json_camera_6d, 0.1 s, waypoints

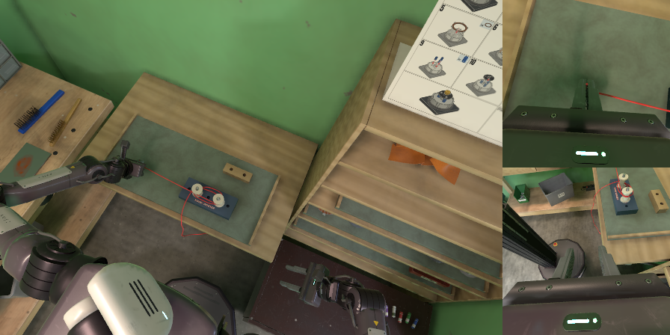R 112 338 1020, -76 -4 65, 39 -82 41, 41. L -442 -19 1296, 10 -15 98, 95 30 -5, 2. Base. Camera 1282, 8 -41 -91
{"right": {"position": [0.112, 0.338, 1.020], "rotation": [-0.523, -0.569, -0.635, 0.394, -0.822, 0.411], "gripper": 0.041}, "left": {"position": [-0.442, -0.019, 1.296], "rotation": [0.288, -0.942, -0.172, 0.952, 0.301, -0.051], "gripper": 0.002}, "base": [0.000, 0.000, 0.000]}

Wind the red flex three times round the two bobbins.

{"right": {"position": [0.112, 0.338, 1.020], "rotation": [-0.522, -0.569, -0.635, 0.394, -0.822, 0.411], "gripper": 0.041}, "left": {"position": [-0.415, -0.052, 1.312], "rotation": [0.289, -0.942, -0.171, 0.952, 0.301, -0.050], "gripper": 0.000}, "base": [0.000, 0.001, 0.000]}
